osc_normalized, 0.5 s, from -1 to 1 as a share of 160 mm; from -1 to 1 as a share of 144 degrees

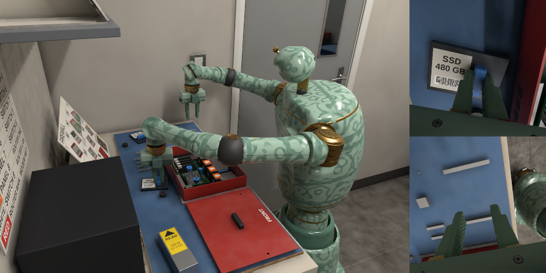R 532 -232 128, 0 -1 -100, -94 -35 0, 35. L 652 149 37, 0 1 -100, -99 -11 0, 13. Base. Camera 503 1087 703, -2 -89 -46, -100 2 1

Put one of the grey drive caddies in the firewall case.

[0.000, 0.000, 0.000, 0.000, 0.000, 0.000, 0.37, -0.142, -0.019, 0.399, 0.000, 0.000, 0.064, 1.00, 0.000, 0.000, 0.000]
